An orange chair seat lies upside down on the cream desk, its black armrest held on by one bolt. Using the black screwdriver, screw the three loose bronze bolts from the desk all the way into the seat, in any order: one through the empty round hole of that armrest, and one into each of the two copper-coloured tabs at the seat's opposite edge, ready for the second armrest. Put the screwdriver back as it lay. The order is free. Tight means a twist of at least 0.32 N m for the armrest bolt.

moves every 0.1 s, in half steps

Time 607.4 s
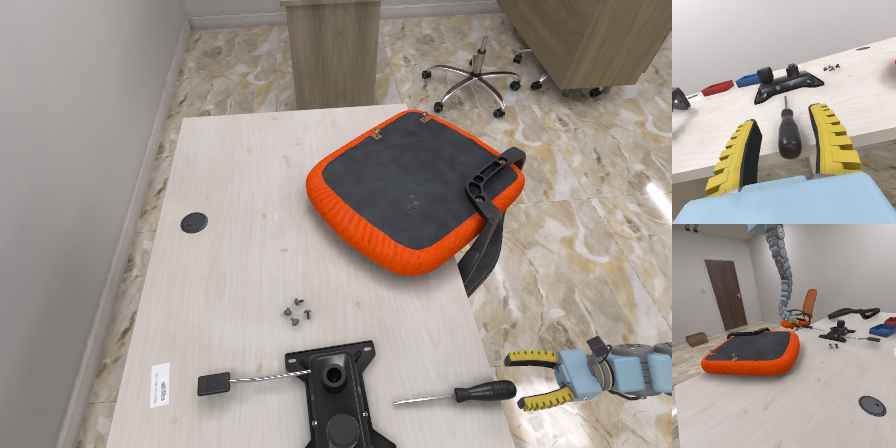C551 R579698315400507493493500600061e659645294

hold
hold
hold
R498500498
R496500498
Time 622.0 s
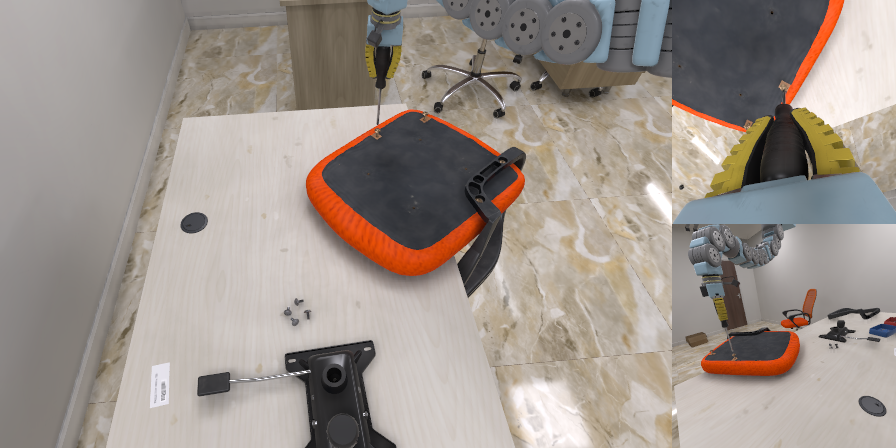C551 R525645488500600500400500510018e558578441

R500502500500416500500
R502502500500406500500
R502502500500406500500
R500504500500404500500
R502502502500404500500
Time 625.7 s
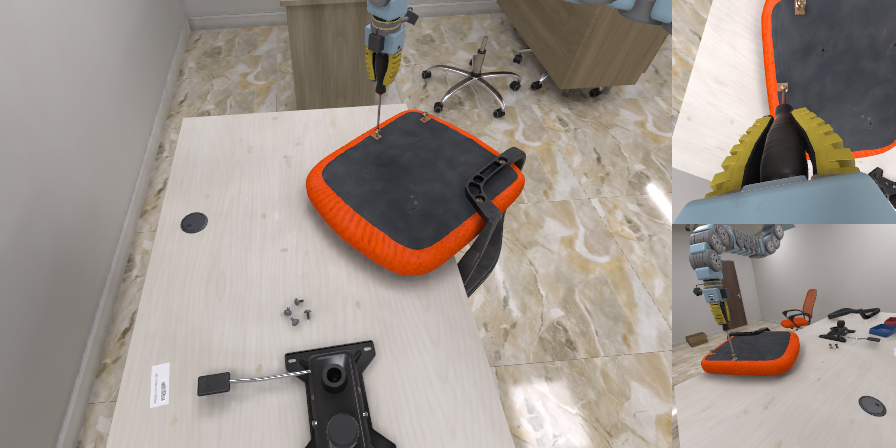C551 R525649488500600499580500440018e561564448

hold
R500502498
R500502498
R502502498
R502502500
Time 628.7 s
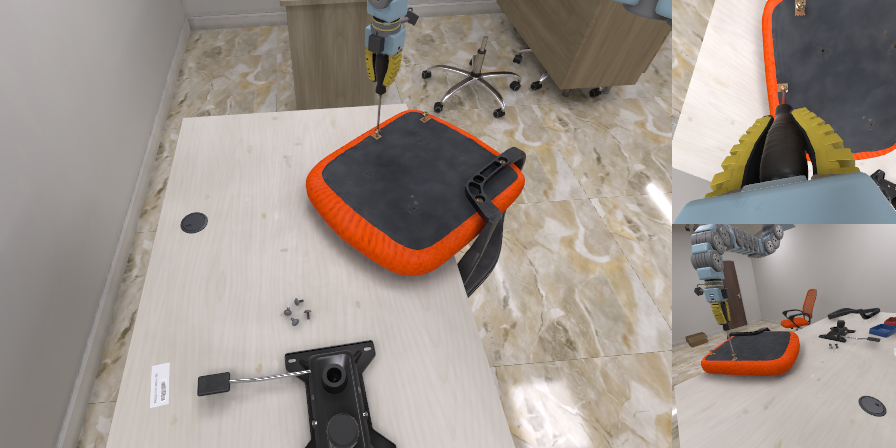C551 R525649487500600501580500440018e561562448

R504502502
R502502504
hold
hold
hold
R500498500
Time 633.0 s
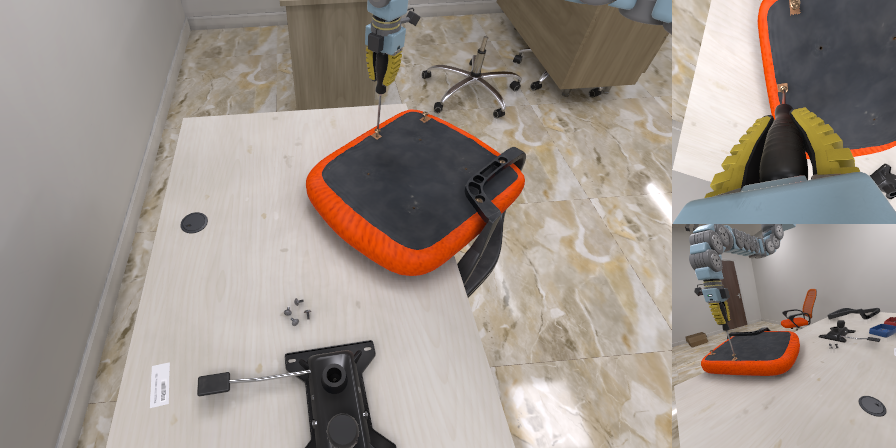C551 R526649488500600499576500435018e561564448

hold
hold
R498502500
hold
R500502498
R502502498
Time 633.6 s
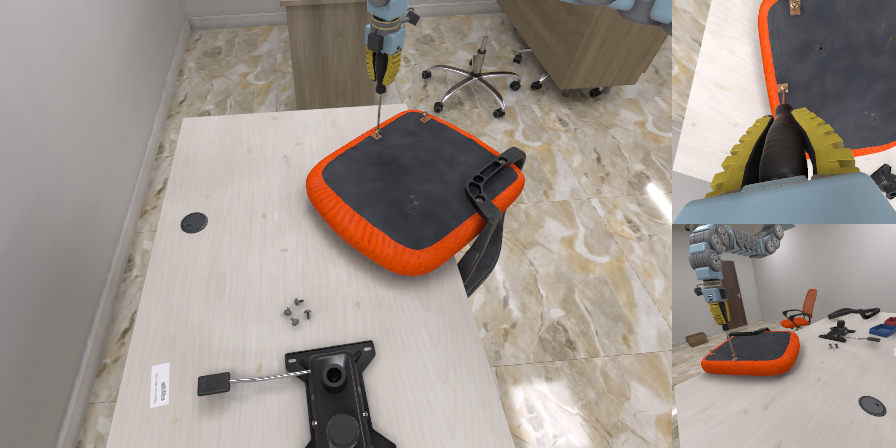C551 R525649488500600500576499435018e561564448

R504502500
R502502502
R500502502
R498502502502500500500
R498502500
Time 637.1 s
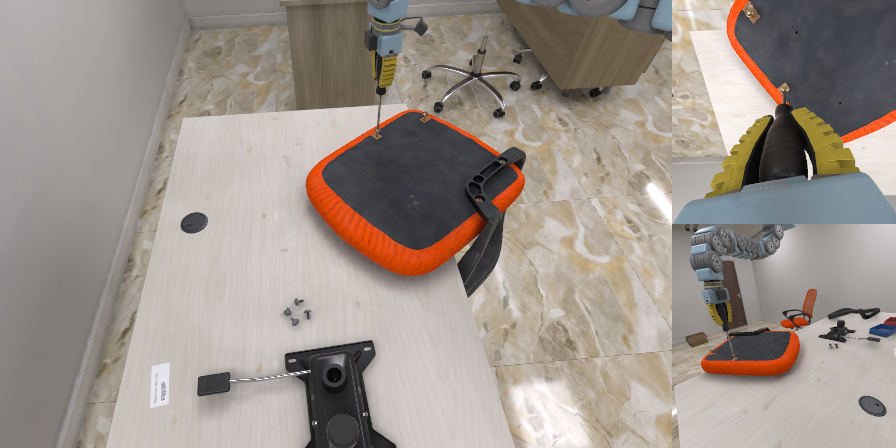C551 R526650488500600500522500403018e561567447

R498504498500610500500
R498504500500612502500
R500504498500612500500
R500504498500612500500
R498504500502612500500
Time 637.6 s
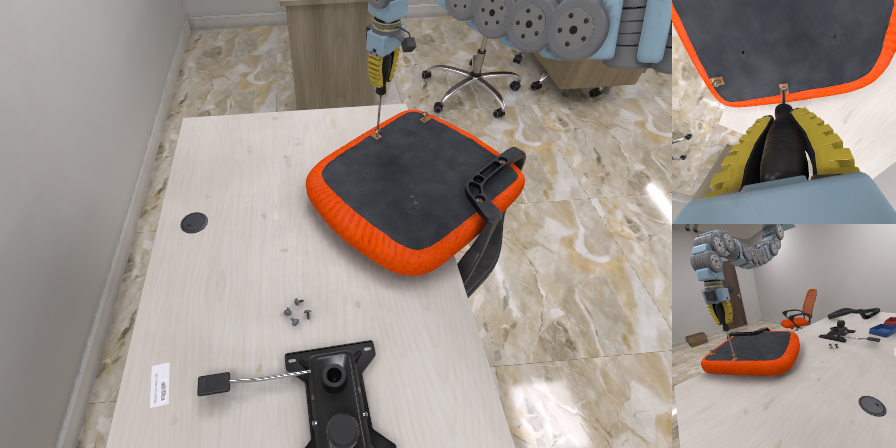C551 R526650487499600500426500433018e559579441

R498504500500612500500
R500504500500612500500
R502504498500610500500
R502504498500610500500
R500504498500608500500
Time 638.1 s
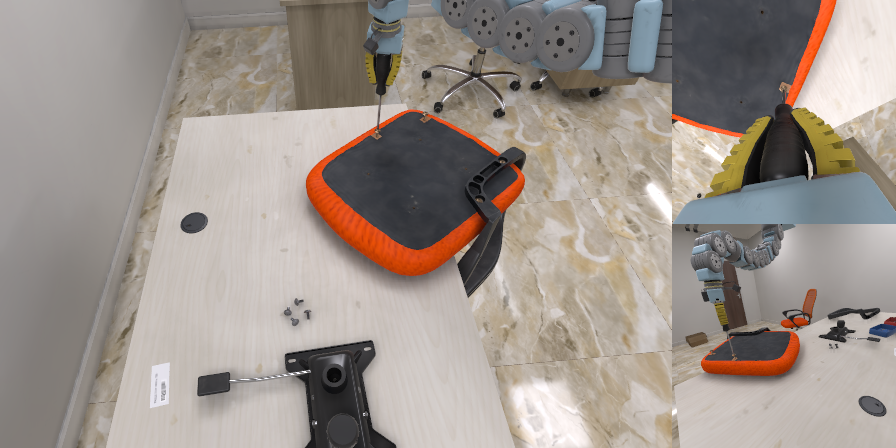C551 R526650488500600500402500522018e558581440

R500504498500608500500
R500504498500608500500
R500504500500606500500
R500504500500606500500
R500504498500606500500
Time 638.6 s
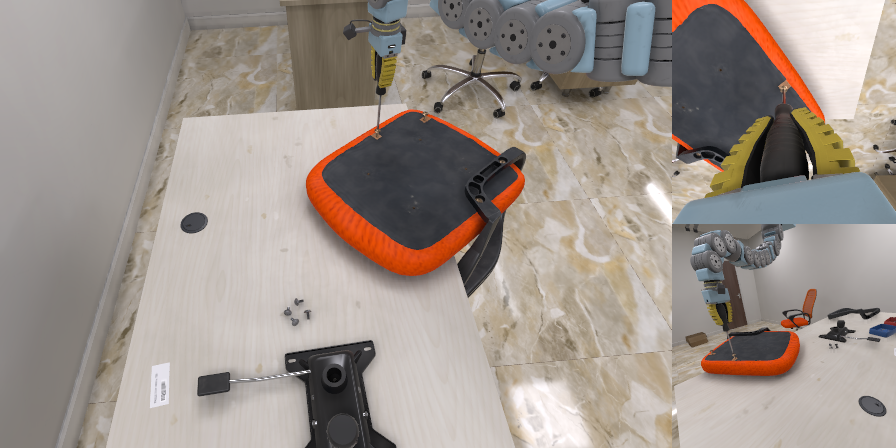C551 R525650488500600500468500595018e557581440

R500504498500606500500
R500504498500588500500
R500504498500544500500
R500504498500512500500
hold
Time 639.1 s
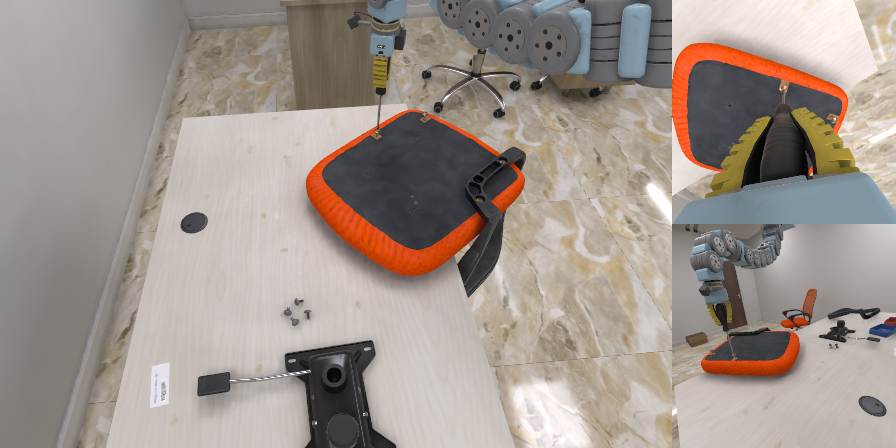C551 R525650488500600500527500596018e556581440

hold
R500498498500486500500
R500494498500476500500
R500492500500482500500
R500494502500486500500
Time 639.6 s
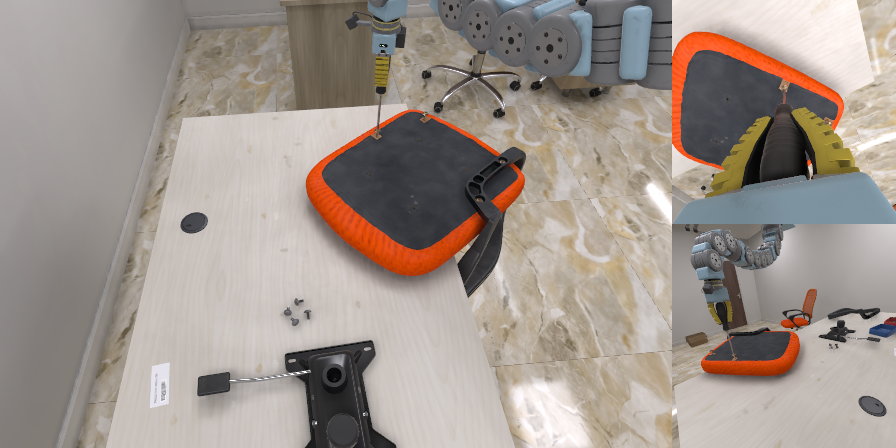C551 R525649487500600500515500599018e556581439

R500496500500454500500
R500498500500416500500
R500500500500398500500
R500500502500396500500
R500500500500396500500
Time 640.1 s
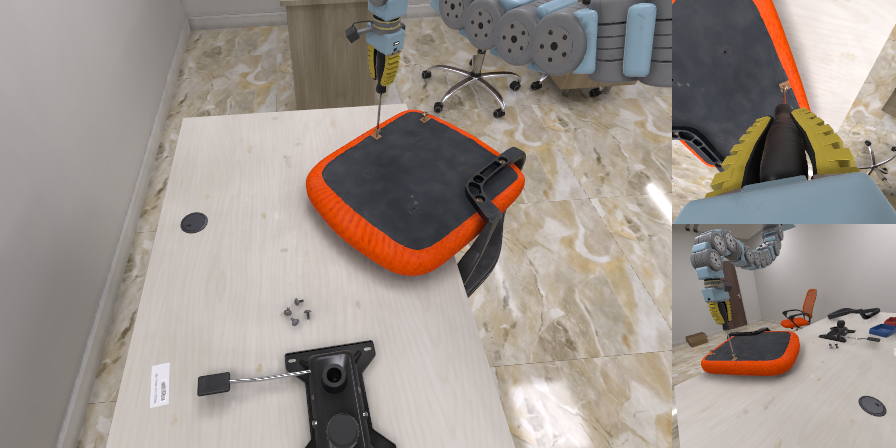C551 R525649487500600500436500577018e557581440

R500500500500394500500
R500500500500394500500
R498498500500394500500
R500498502500394500500
R502500502500396500500
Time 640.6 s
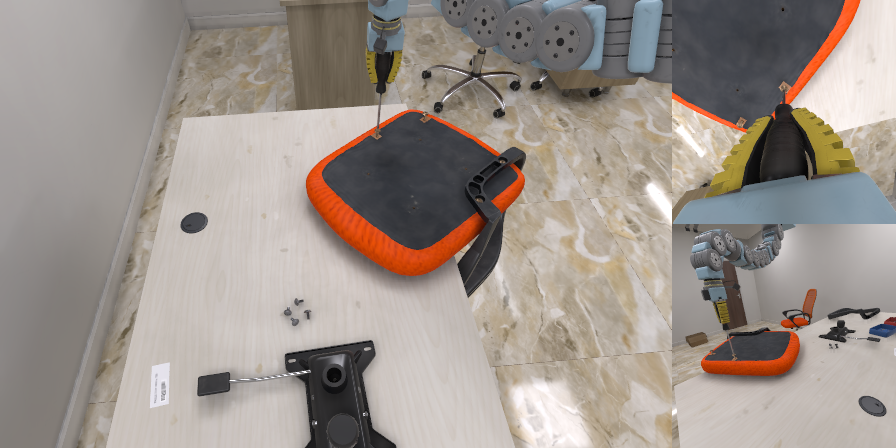C551 R526649488500600500401500486018e557581440

R500500500500394500500
R500498500500392500500
R498498502500390500500e507484507
R500498502500388500500
R502496500500390500500
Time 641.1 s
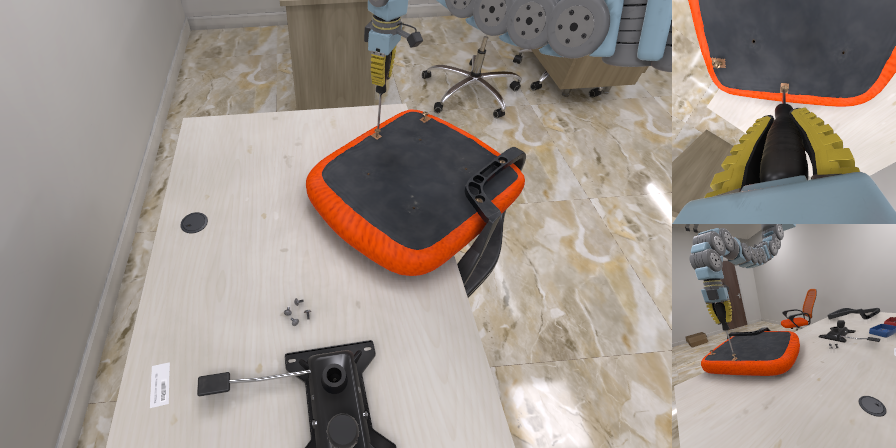C551 R525649487500600500464500407018e559578442

R498498498500390500500e512472513
R498498502500390500500
R500498502500392500500
R500498500500394502500
R502498500498396500500
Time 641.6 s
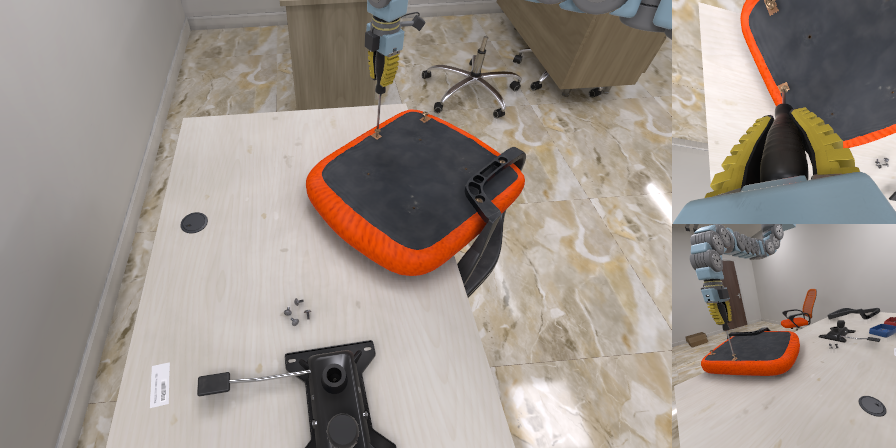C551 R526649488500600500562500422018e561566447

R500498500500396500500
R498500498500394500500
R500500498500408500500
R500498500500448500500
hold
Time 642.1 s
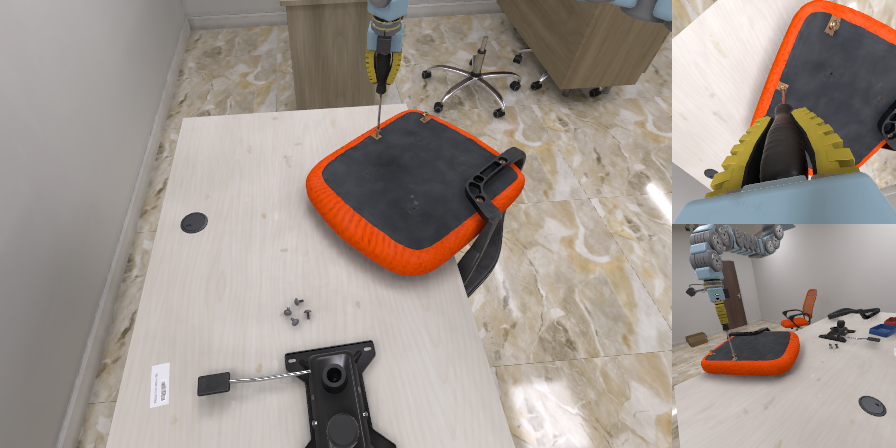C551 R526649488500600500599500484018e561563448

R498500500
hold
hold
R500498500
R498498500
hold
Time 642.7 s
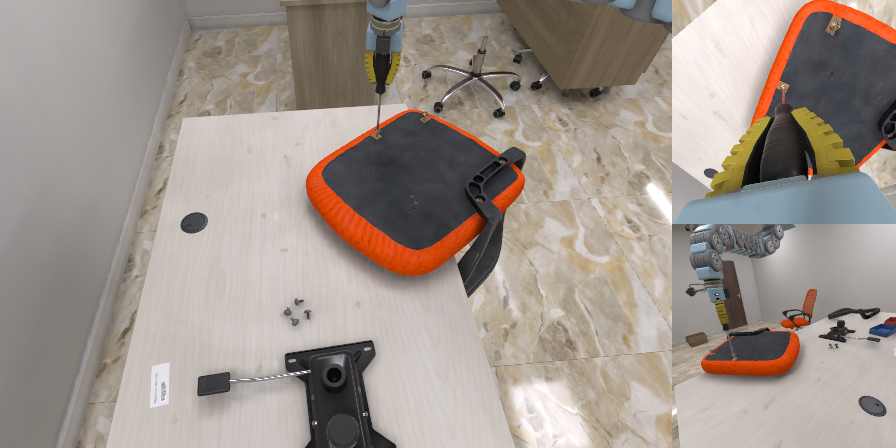C551 R525649487500600500599500484018e561563448

R498500500
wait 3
R500500500
R500502500
hold
R500502500
hold
hold
R500500500
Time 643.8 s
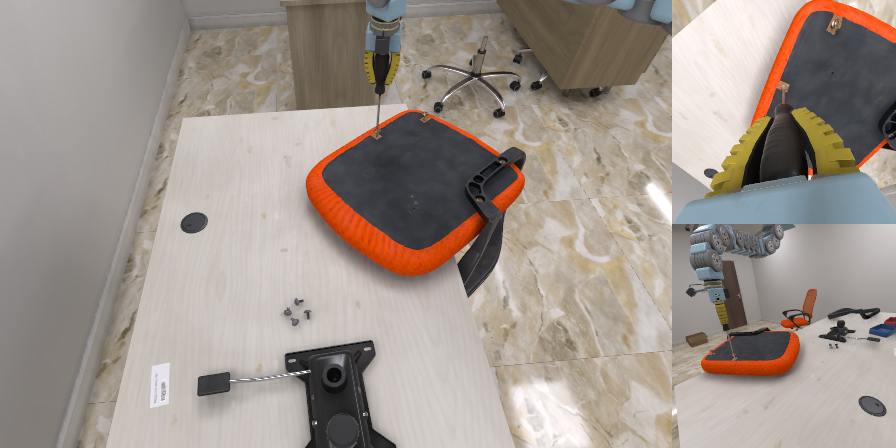C551 R525649487500600500599500484018e560564448

R500498500
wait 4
R500500500
hold
R500502500
hold
hold
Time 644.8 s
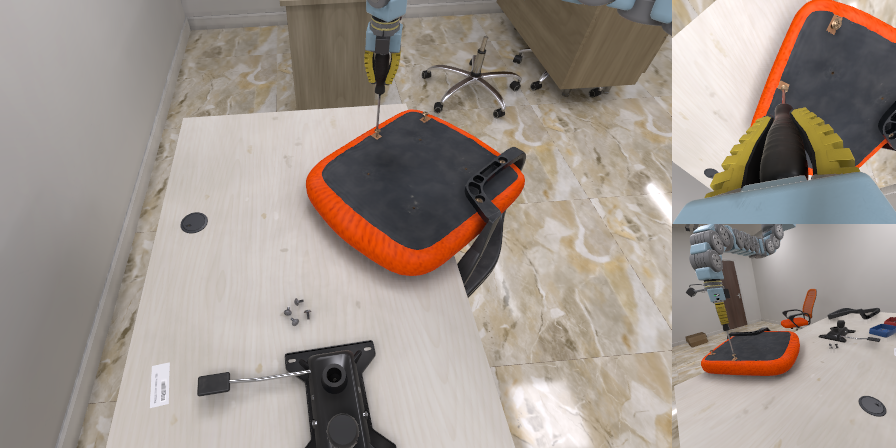C551 R525649487500600500599500484018e560564448

R500500500
R500498500
hold
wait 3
R500500502
R502502502
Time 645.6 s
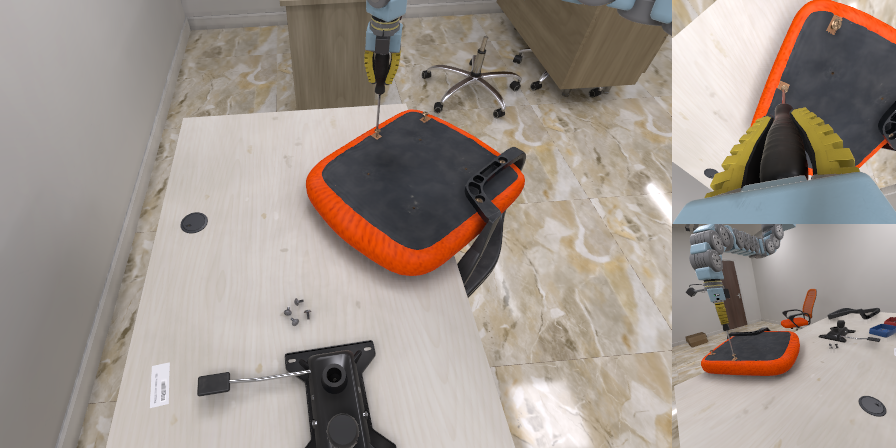C551 R525649488500600500599500484018e560564448

hold
R500502500
hold
hold
R500500500
R500498500
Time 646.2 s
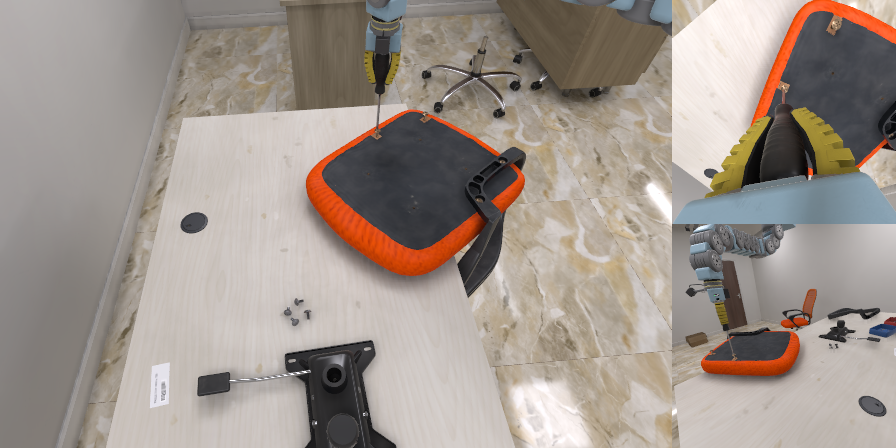C551 R525649488500600500599500484018e560564448

hold
R500498500
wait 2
R502500500
hold
R500500500
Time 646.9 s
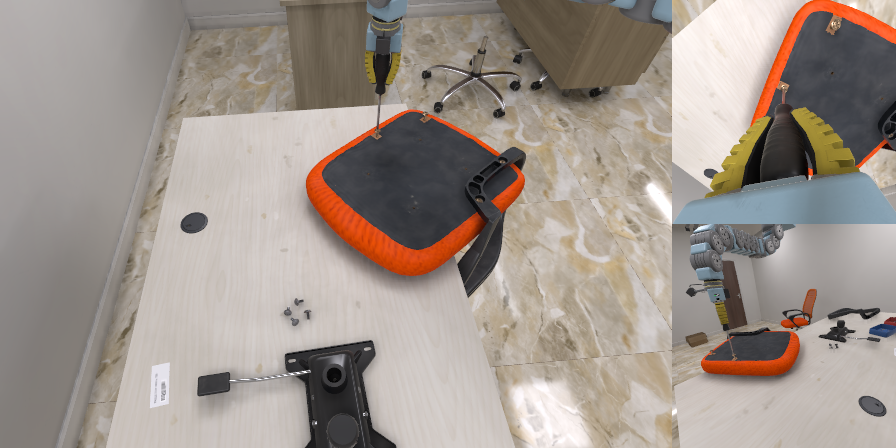C551 R525649487500600500599500484018e561563448

R498502500
hold
hold
hold
R500500500
R500498500
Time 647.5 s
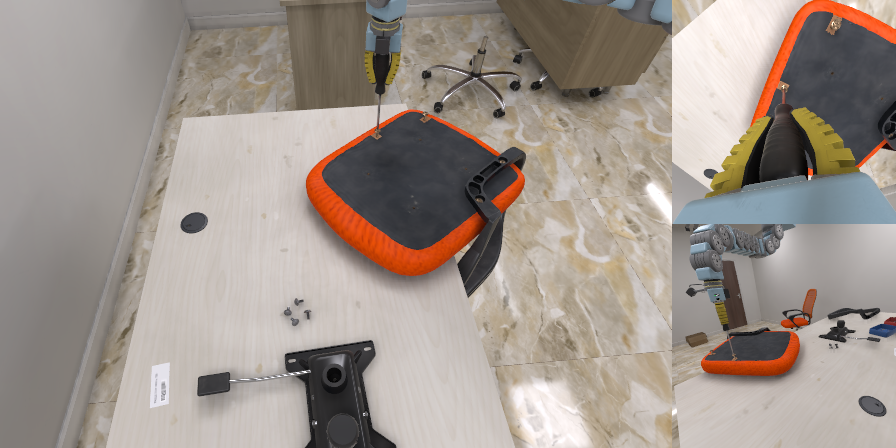C551 R525649487500600500599500484018e560564448

hold
R500498500
hold
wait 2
R498500500
R498502502
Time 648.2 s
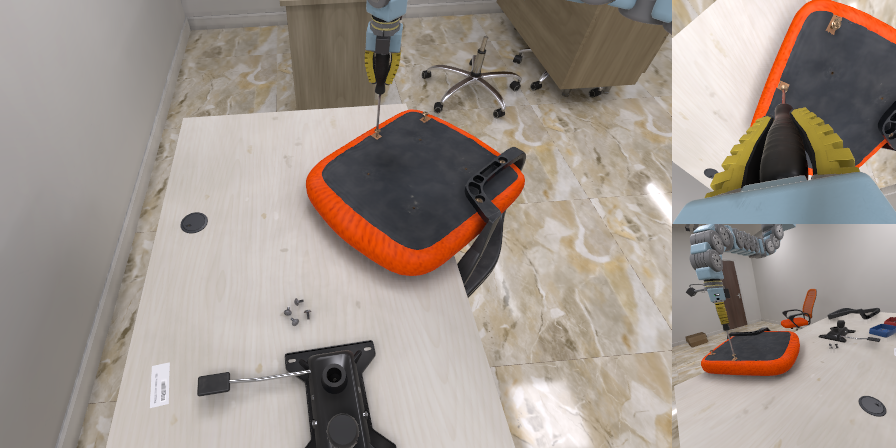C551 R525649487500600500599500484018e560563448

hold
R500502500
hold
hold
hold
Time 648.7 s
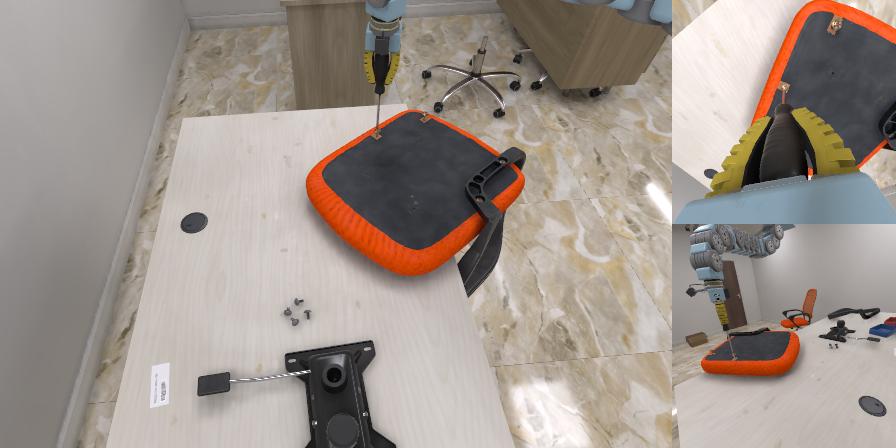C551 R525649488500600500599500484018e560564448

R502500500
R500498500
hold
R500498500
hold
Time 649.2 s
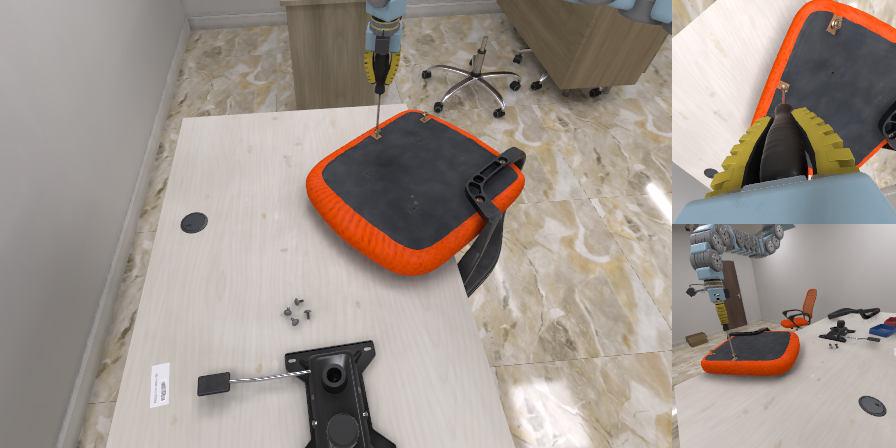C551 R525649487500600500599500484018e560564448

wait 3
R500500500
R500502500
R500502502
hold
hold
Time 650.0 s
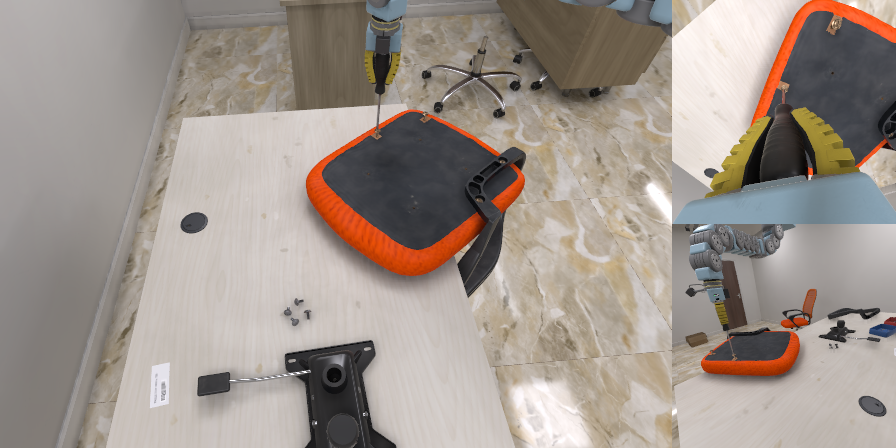C551 R525649488500600499599500484018e560564448

R500502500502498500500
hold
R500502500
hold
R500500500
R500498500
hold
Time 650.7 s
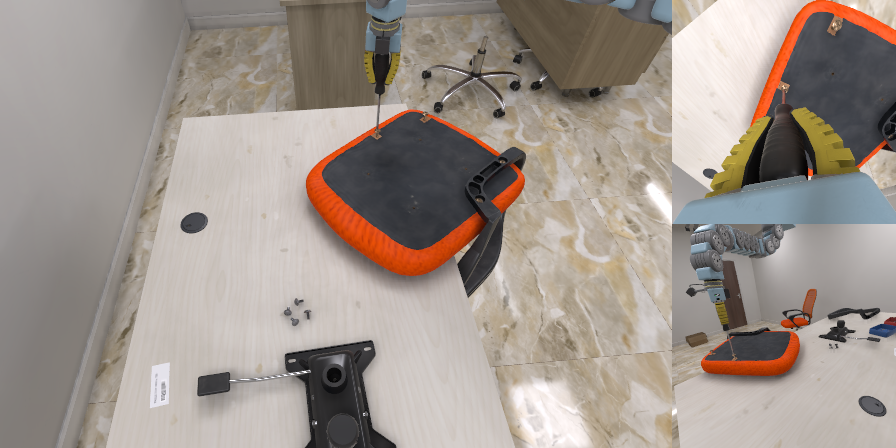C551 R525649487500600500599500485018e560563448

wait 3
R500500500
R500502500
hold
hold
R500500500
R500498500
R502498500
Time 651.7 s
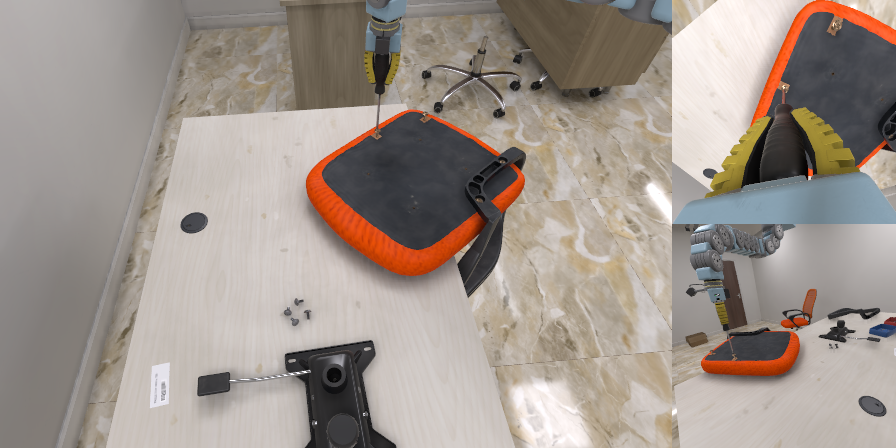C551 R525649487500600500599500485018e560563448

R502498500
hold
hold
R500498498
hold
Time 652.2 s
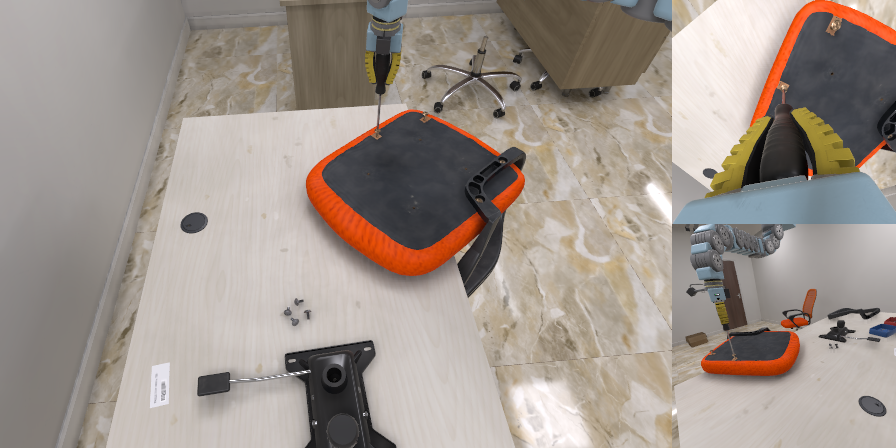C551 R525649487500600500599500485018e561563448

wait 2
R498500500
R498502500
hold
R500502500
hold
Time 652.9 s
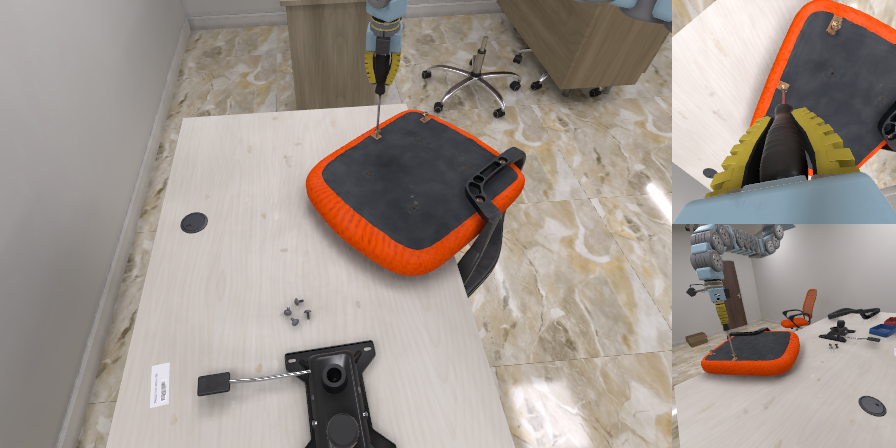C551 R525649487500600500599500485018e561563448

hold
R500500500
R500498500
hold
R502498500
hold
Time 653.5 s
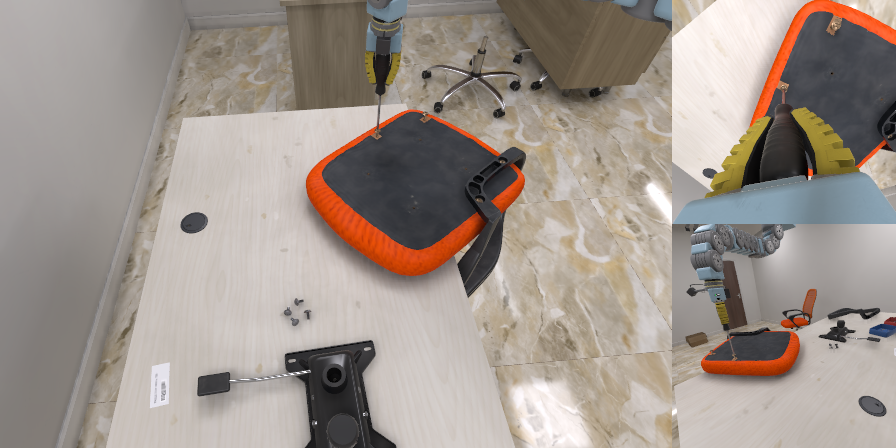C551 R525649487500600500599500485018e561563448

hold
hold
hold
R498498502
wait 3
R500502500
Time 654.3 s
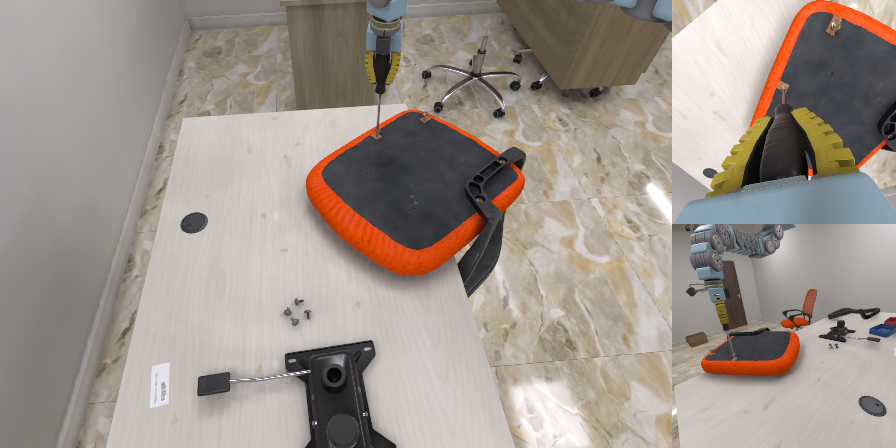C551 R525649487500600500599500485018e561563448

R502502500
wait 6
R500500500
hold
hold
R500504500
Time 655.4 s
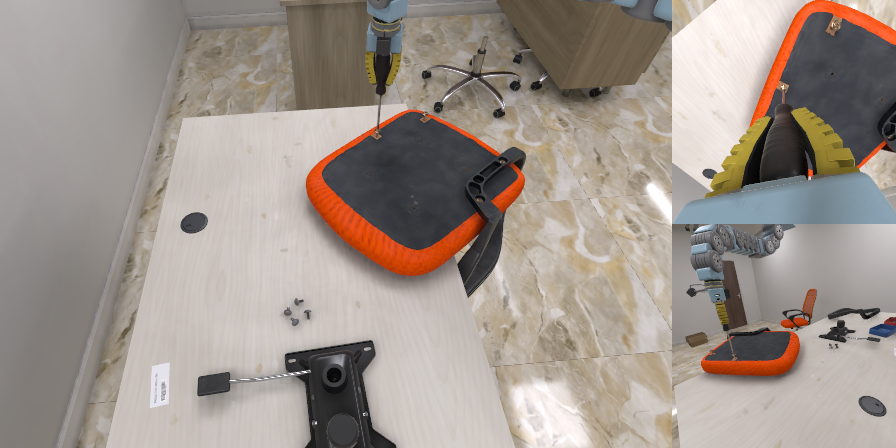C551 R525650487500600500599500485018e561563448

R500506500500508500500
R500504498500546500500
R500504500500588500500e501512494
R502504500498606500500
R500504500500610500500
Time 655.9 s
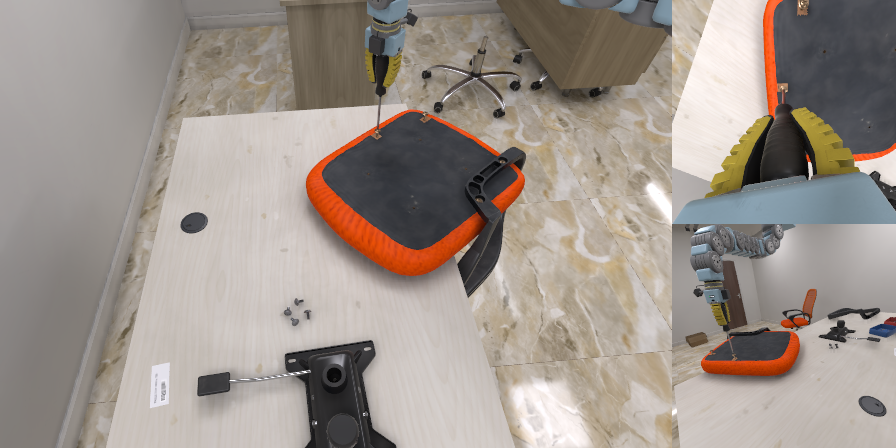C551 R525650487500600500576500435018e561566447

R500504500500608500500e502540484
R500504500500608500500
R500504500500588500500
R500504500500560500500
R502504500500544500500
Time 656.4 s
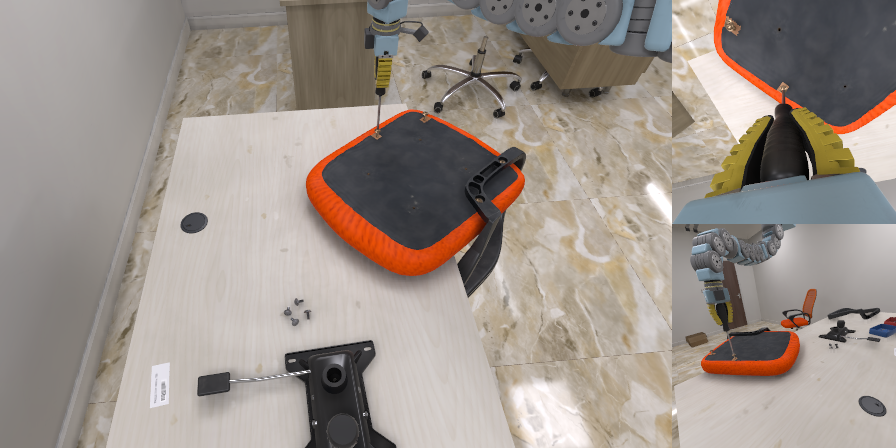C551 R525650487500600500500500400018e560575443

R502504500500538500500
R500506500500538498500
R500504500500540500500
R502504498500560500500
R502504498500590500500
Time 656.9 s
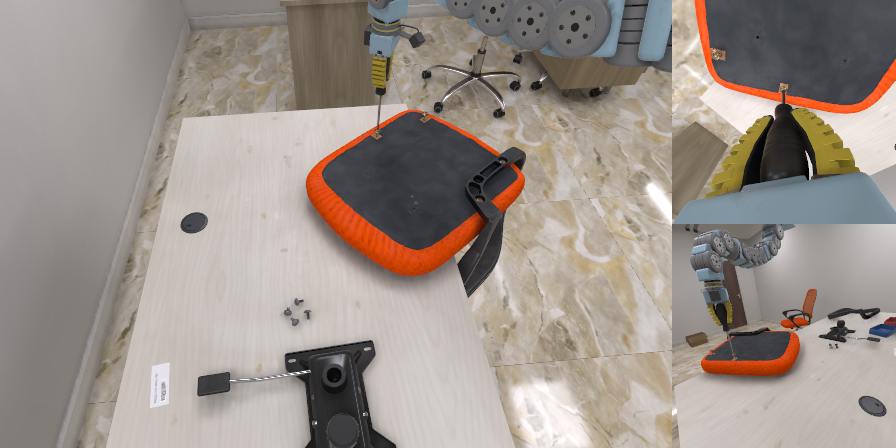C551 R525650487500600500458500409018e559579441

R500504500500606500500
R502504500500608500500
R502504500500608500500
R502504500500610500500
R500504498500596500500
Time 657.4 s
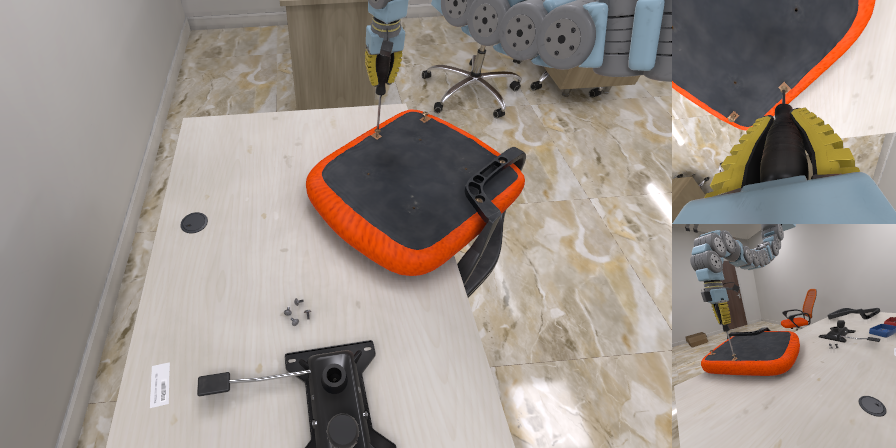C551 R525650488500600500401500489018e558581440

R500504498500566500500
R500504498500544500500
R502504498500538500500
R502504500500536500500
R502504500500536500500
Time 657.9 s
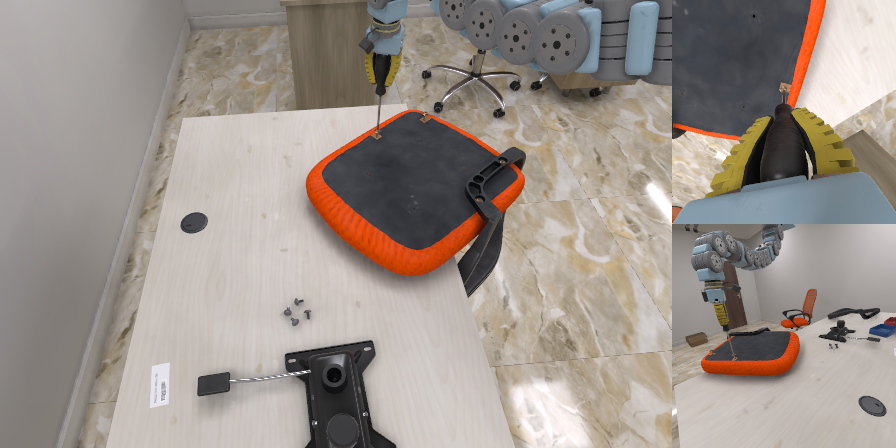C551 R525650487500600500406500533018e557581440

R500504500498536500500
R500504498500536500500
R502504498500536500500
R502504498500536500500
R500504500500538500500
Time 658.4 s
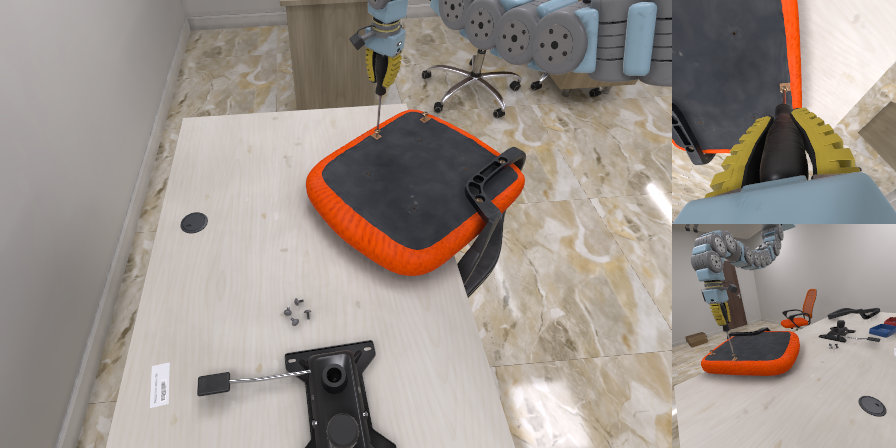C551 R525650487500600500425500566018e557581440

R500504500500538500500
R502504500500538500500
R502504498500560500500
R502504498500590500500
R500504500500604500500
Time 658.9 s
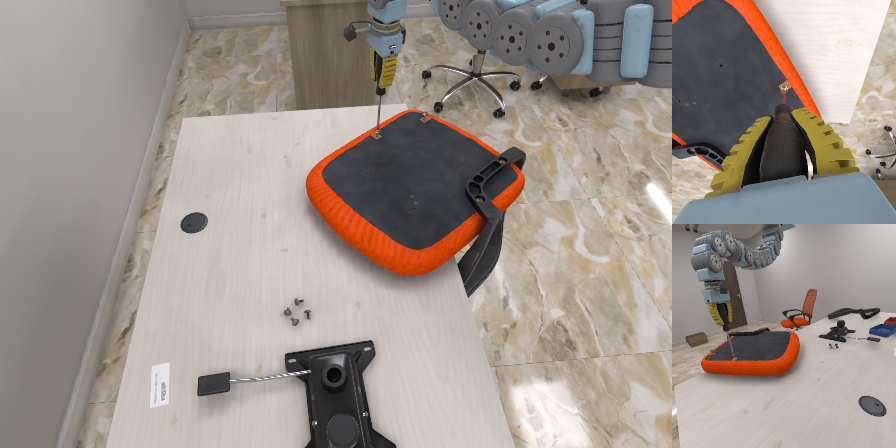C551 R525650487500600500461500592018e556581440

R500504500500608500500
R502504498500580500500
R502504498500536500500
hold
hold
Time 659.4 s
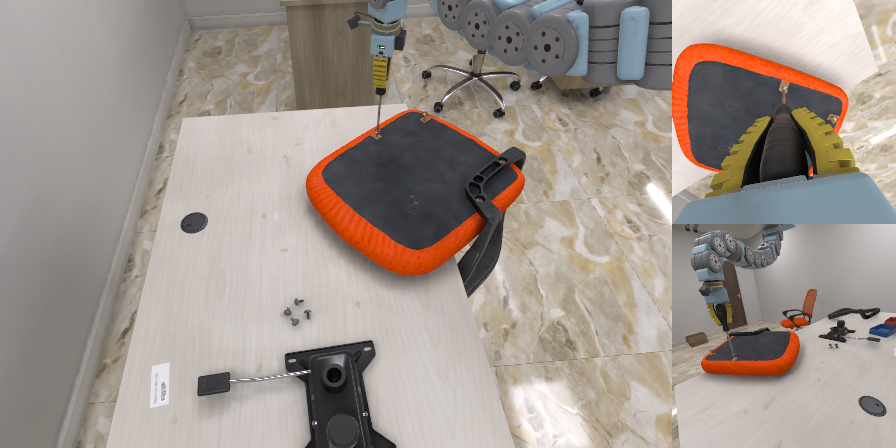C551 R525650488500600500527500596018e556581440

R502504498500498500500
R502500498500486500500
R500494498500476500500
R500492500500482500500
R500494502500486500500
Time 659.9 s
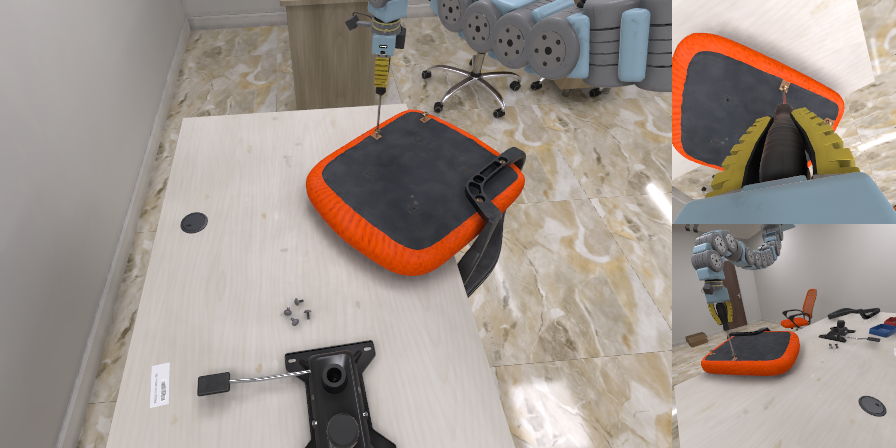C551 R525649487500600500517500599018e556581439

R502496502500454500500
R500498500500416500500
R500500500500398500500
R498500500500394500500
R500500500500396500500
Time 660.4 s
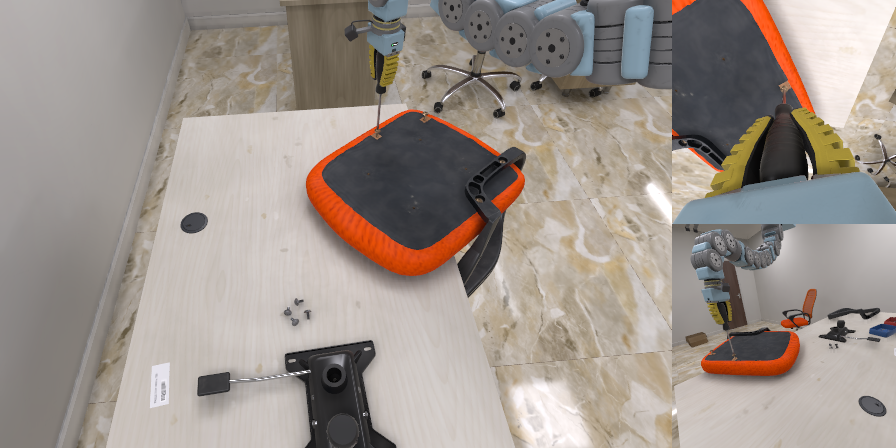C551 R525649487500600500452500588018e557581439

R500500500500396500500
R500500500500394500500
R500498500500394500500
R500498502500396500500
R498500500500396500500
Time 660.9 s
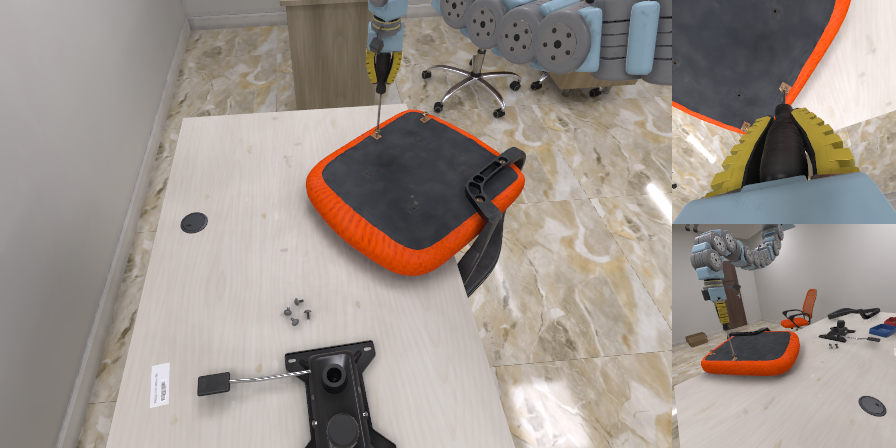C551 R525649487500600500400500506018e557581440

R500498502500394500500
R500498500500394500500
R500498500500394500500
R502500500500392500500
R500498500500390500500
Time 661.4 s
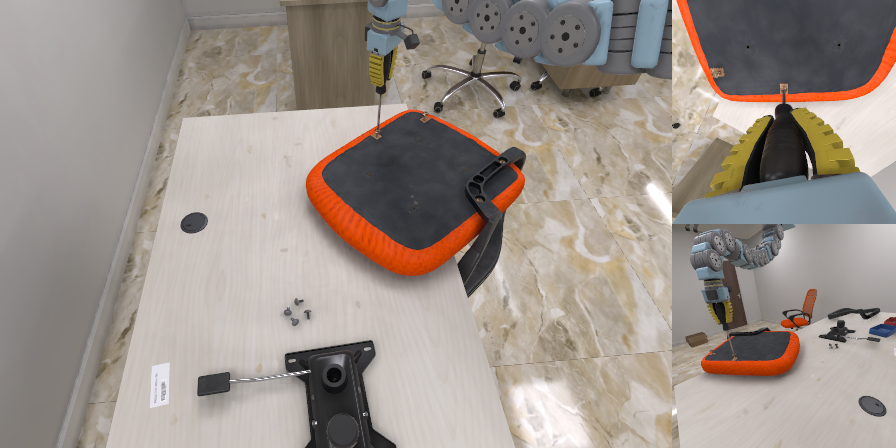C551 R525649487500600500443500418018e558580441

R500498500500390500500e509484507
R500500500500390500500
R500498502500390502500
R498498502500390502500e516458520
R500500500500394500500
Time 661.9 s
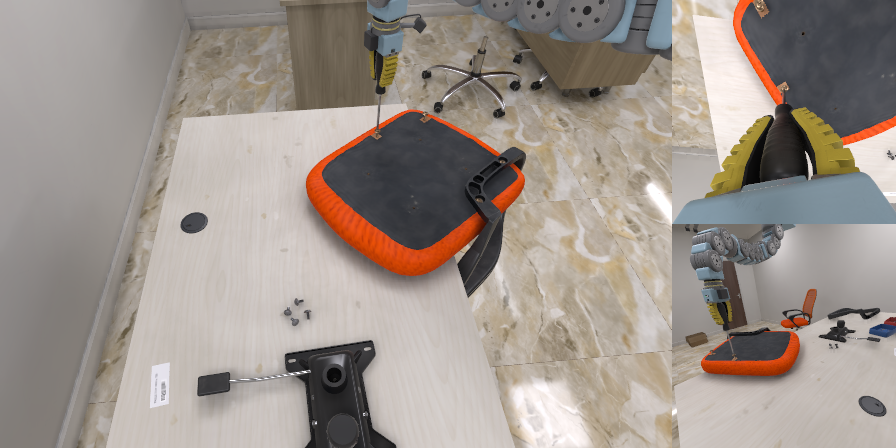C551 R525650487500600500554500416018e561572444

R500496500500398500500
R502500498500398500500
R500498500500406500500
R500500500500444500500
R498498500500482500500
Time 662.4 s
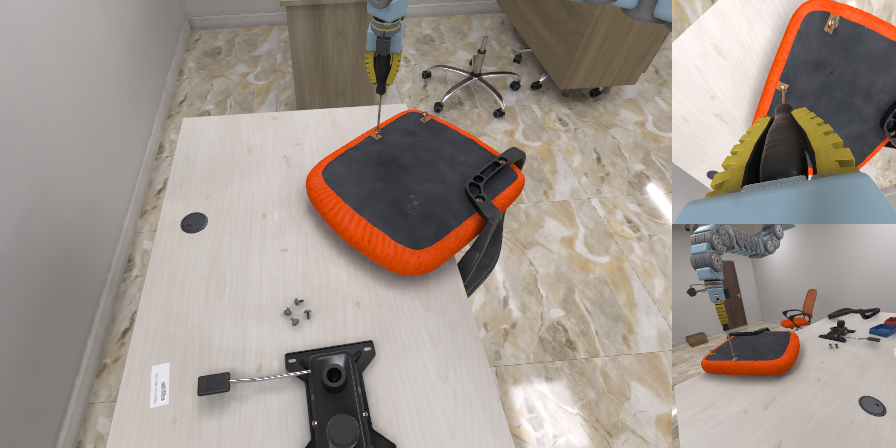C551 R526649487500600500599500483018e561563448

R500498500
hold
R500500500
hold
R498500498
R498502500
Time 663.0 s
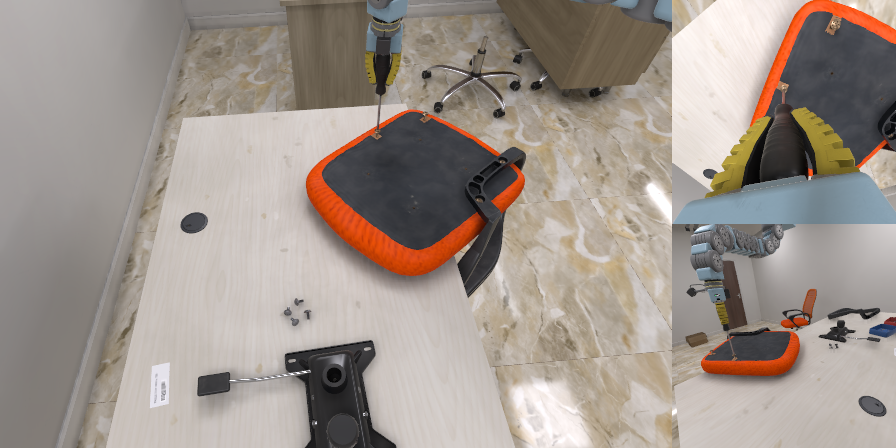C551 R525650487500600500599500484018e561563448

hold
R500502500
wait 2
R500502500
hold
R500500500
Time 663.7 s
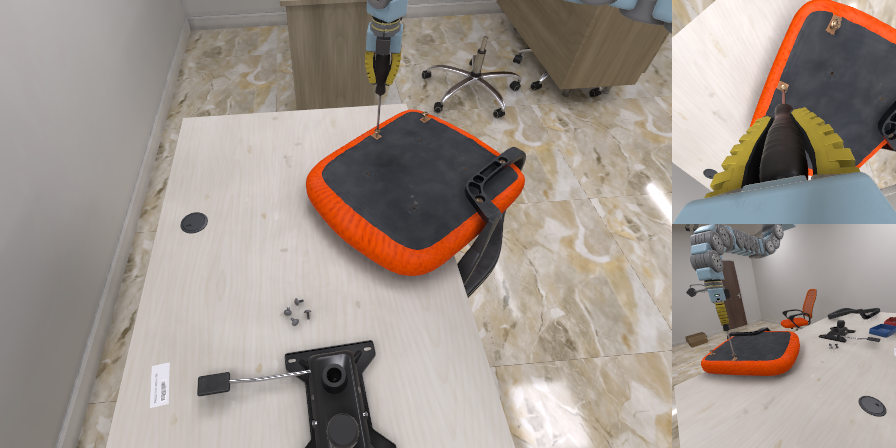C551 R525650487500600500599500484018e561564448

R502500502
R502500504
hold
R500502500
hold
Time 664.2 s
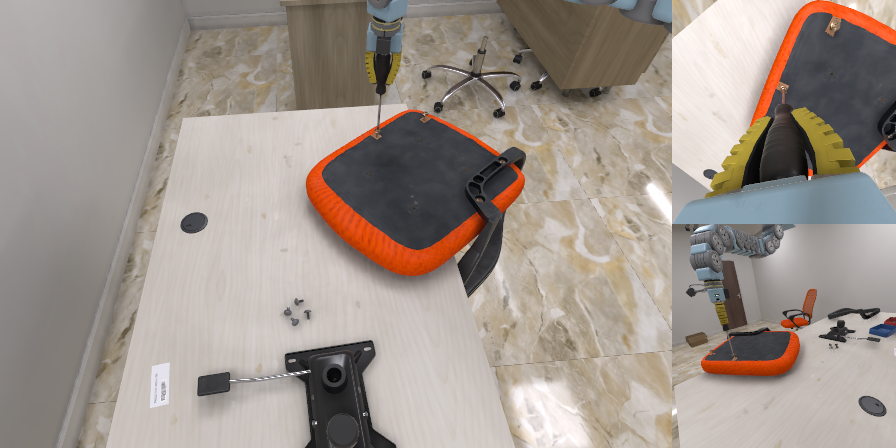C551 R525650488500600500599500484018e561564448

hold
R500502498
R498500496
hold
R498500496
